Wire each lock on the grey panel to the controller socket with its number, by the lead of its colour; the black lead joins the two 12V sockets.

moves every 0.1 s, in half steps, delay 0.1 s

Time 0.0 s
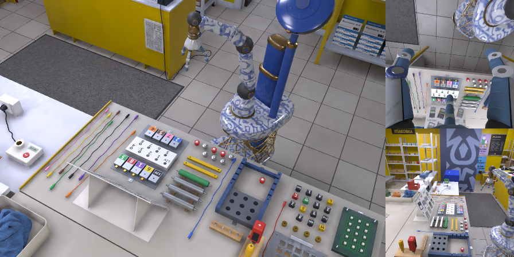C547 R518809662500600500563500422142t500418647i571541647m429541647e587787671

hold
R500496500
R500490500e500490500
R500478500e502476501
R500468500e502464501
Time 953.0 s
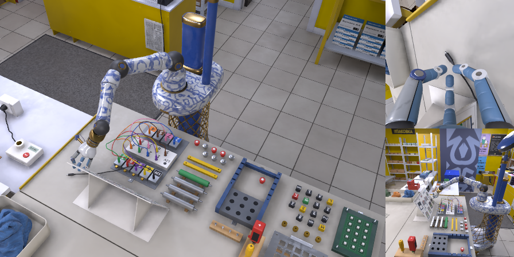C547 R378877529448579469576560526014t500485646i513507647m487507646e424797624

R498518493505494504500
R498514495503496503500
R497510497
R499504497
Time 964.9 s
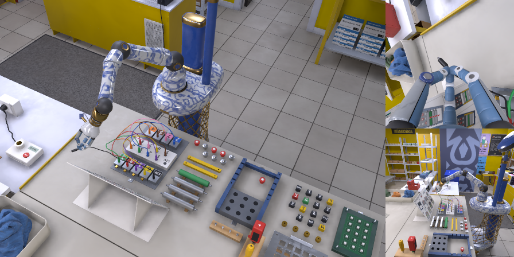C547 R385848541449582473583555510000t500494648i507503649m494504649e427776635

R580434542475564475500
R591442536469576475500
R598450530465584475500
R608456521459594478500e553450497
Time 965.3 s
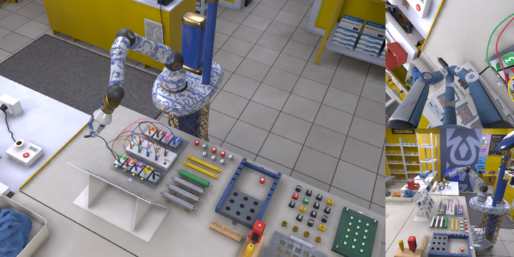C547 R405833550451585481580535452000t500495648i507503649m494504649e437759642

R612462510454602480500e555460485
R619470497451606483500e561466470
R623478488448610484500e566474457
R625488478447612488500e565486444
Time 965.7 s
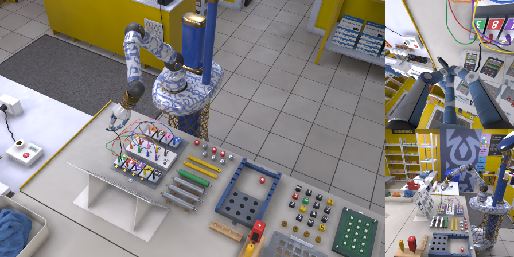C547 R426827551450585486535506407000t500495648i507503649m494504649e446753639

R621498470445610493500e564500435
R617504464445606498500e564510429
R615506463446602500500e566520425
R612514466449596504500e567530423
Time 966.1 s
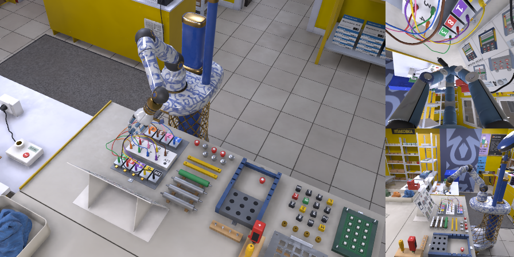C547 R453827544445583495454464419000t500495648i507503649m495504649e463753622

R607524469455588506500e569540422
R600534475460580510500e570548426
R592542480463570511500e567550434
R580550486468558511500
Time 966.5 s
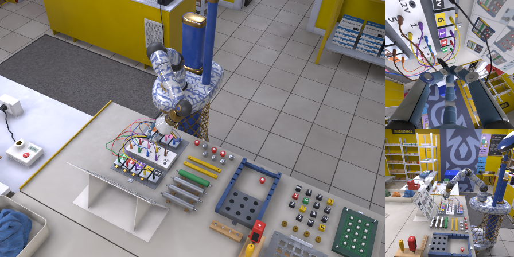C547 R472833540440580504425445464000t500495648i507503649m495504649e473760610

R568554490472546511500
R555558498477536508500
R542562502480528507500
R526562506485520505500
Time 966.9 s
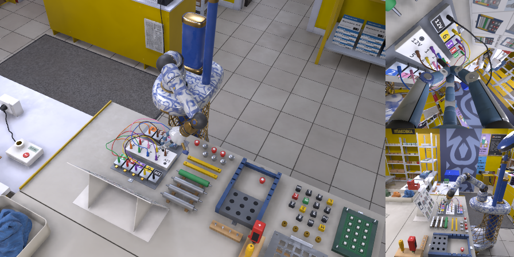C547 R485844538437577510423436500000t500495648i507503649m495504649e485769600

R515562506491514505500
R508556507495510502500e505530483
R504550506495506502500e499526487
R500540506
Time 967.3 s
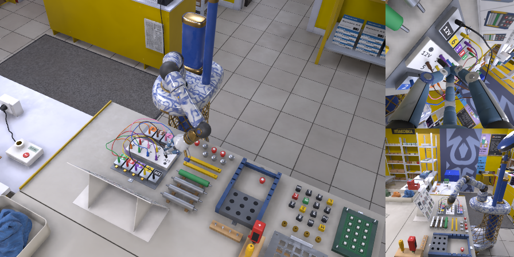C547 R489857539435575511426434512000t500495648i507503649m495504649e489776596

R498532506
R496528505498500499500
R493524506
R491518505496500500500
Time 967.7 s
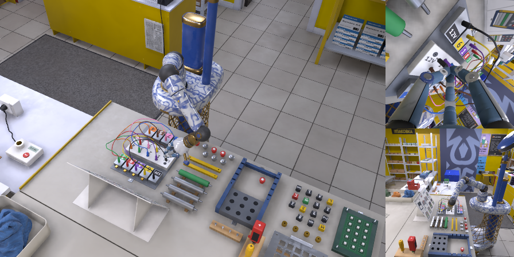C547 R488864541435575510426434513000t500495648i507503649m495504649e488779594

R491512505496500500500
hold
hold
hold
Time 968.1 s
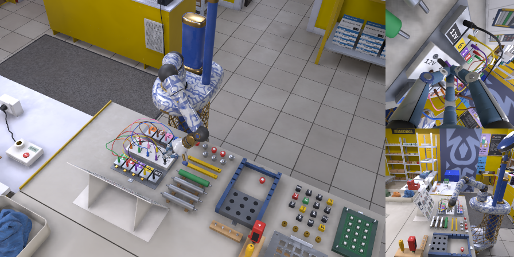C547 R487866541434575509426434515000t500495648i507503649m495504649e487779594

R499500502
hold
hold
hold
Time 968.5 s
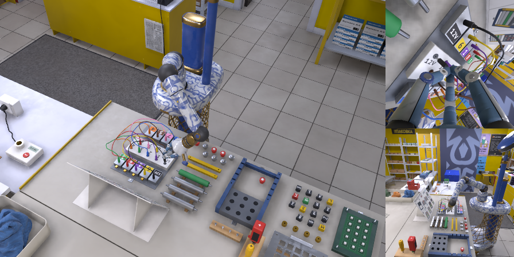C547 R487866541434575509426434515000t500495648i507503649m495504649e487779594

hold
hold
hold
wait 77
R502504501499500504500
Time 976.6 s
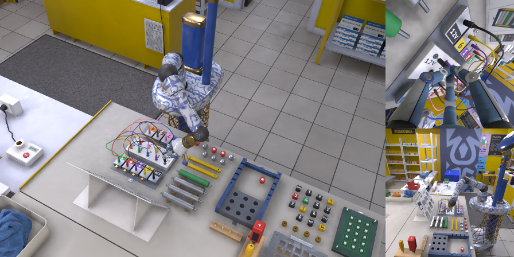C547 R487866541434575509426434515000t500495648i507503649m495504649e487779594

R504510501499500508500
R504508501499500508500
hold
hold
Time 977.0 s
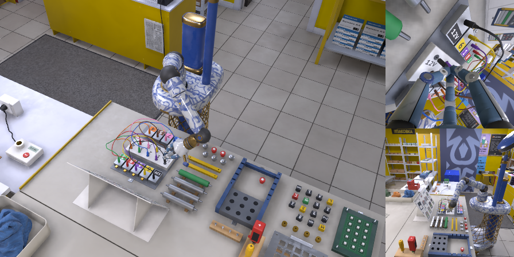C547 R487867542431572508429431515000t500495648i507503649m495504649e489780594

hold
R500500500
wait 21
R497500501
hold
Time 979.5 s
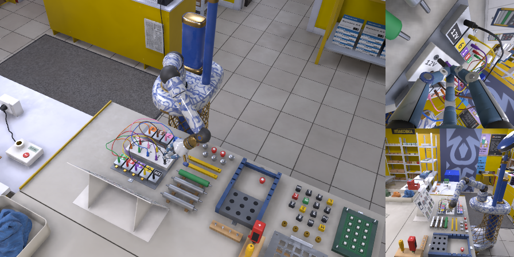C547 R487867542431572508429431515000t500495648i507503649m495504649e489780594

R497502501
hold
R497504501
hold
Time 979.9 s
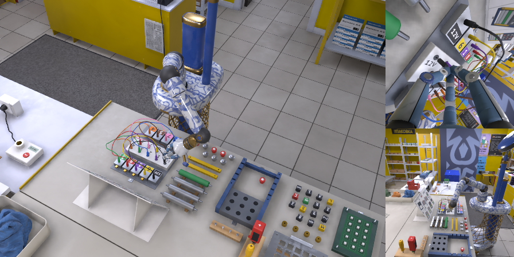C547 R487868542431572508429431515000t500495648i507503649m495504649e489780594

R500502500
R502502501
hold
R500502500
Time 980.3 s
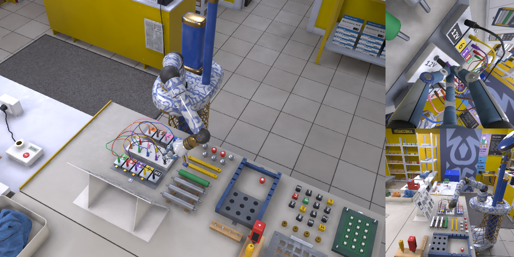C547 R487868542431572508429431515000t500495648i507503649m495504649e489780593

R500504500
hold
R500504500
R500498500
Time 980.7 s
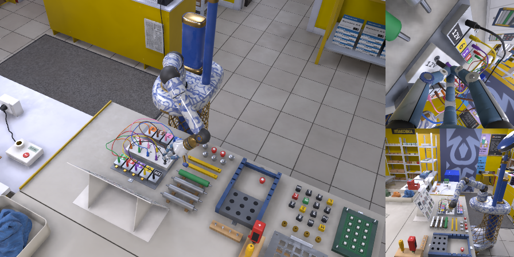C547 R487869542431572508429431515000t500495648i507504649m495505649e489781593

hold
hold
hold
hold
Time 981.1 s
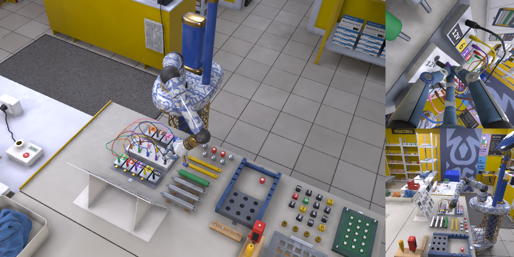C547 R487868542431572508429431515000t500495648i507504649m495505649e489781593

hold
hold
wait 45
R498496499
R498494499
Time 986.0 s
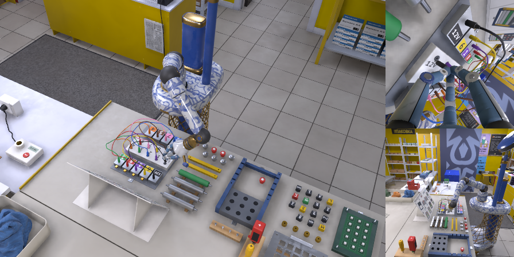C547 R487868542431572508429431515000t500495648i507504649m495505649e489780593

R498492499
R499494497
R499496497
hold
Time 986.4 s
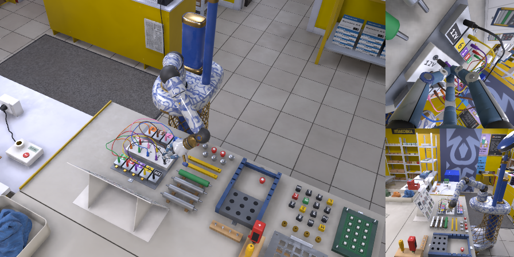C547 R486867541431572508429431515000t500495648i507504649m495505649e489780594

R500498500
hold
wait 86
R502502501499500504500
R506504502496500509500
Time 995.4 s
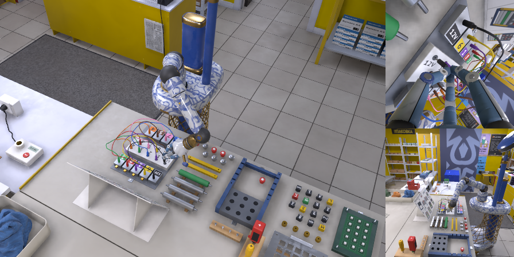C547 R486867541431572508430430515000t500495648i507504649m495505649e490780594

R507504503496500511500
R506504502498500510500
R502504501
hold
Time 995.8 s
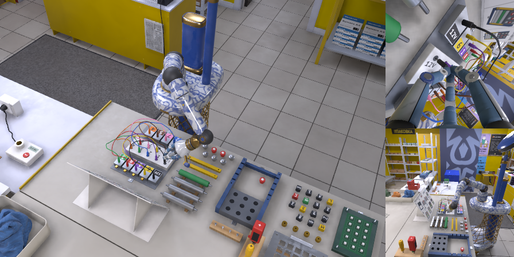C547 R487868542426567507435426516000t500495648i507504649m495505649e493781593

hold
hold
R500500500
hold
